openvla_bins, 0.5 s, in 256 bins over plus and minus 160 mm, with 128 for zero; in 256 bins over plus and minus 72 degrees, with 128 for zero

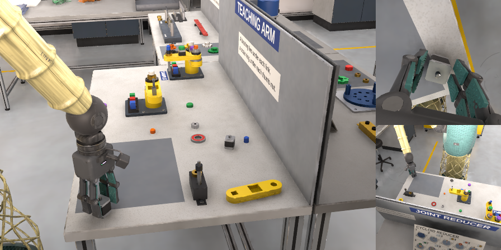R -208 182 985, 2 88 47, -51 41 -75, 49. Base. Camera 652, -2 -88 -47

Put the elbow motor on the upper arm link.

127 128 128 128 128 128 57 128 128 128
